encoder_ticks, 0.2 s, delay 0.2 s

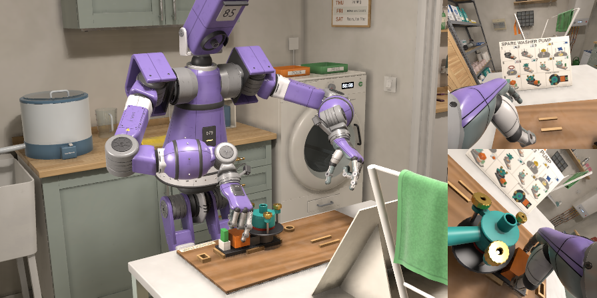R joints 61 41 -79 114 21 -87 71, 435 -135 62, -1 -18 -98, 100 -3 0, 33, tips 15 14 125, 15 78 125, 6 45 63, -10 43 55. L joints 57 62 -58 114 47 -53 76, 491 188 164, 10 -46 -88, -98 -22 0, 45, tips 15 -6 125, 15 -88 126, 6 -44 74, -10 -40 66. Torso joints 535. Base. Camera 1665 -889 665, -84 49 -24, 51 86 -3
2742,2512,1155,3349,2287,1057,2854,33,15,14,125,15,78,125,6,45,63,-10,43,55,2697,2751,1388,3342,2583,1448,2917,45,15,-6,125,15,-88,126,6,-44,74,-10,-40,66,535,0,0,2048

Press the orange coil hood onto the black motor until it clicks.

2739,2511,1154,3347,2286,1059,2854,18,15,34,121,17,58,121,6,45,63,-10,43,55,2695,2750,1387,3341,2582,1449,2917,45,15,-6,125,15,-88,126,6,-44,74,-10,-40,66,535,0,0,2048
